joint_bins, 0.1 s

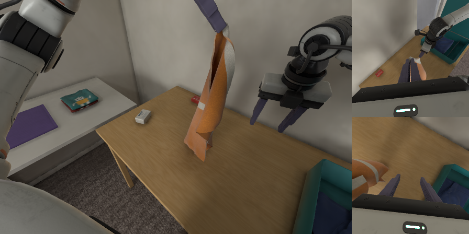R joints 108 19 -102 78 -81 82 -124, 568 -81 1029, 20 0 -98, 2 -100 0, 71. L joints 105 38 -57 80 103 -90 -6, 549 120 1287, 37 -57 -73, -84 -55 0, 4. Torso joints 369. Base. Head 26 41. Camera 146 37 1345, 68 33 -66, 44 -90 0

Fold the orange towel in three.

128 128 128 128 128 128 128 141 132 124 131 121 133 122 121 8 128 128 128 128 128 128
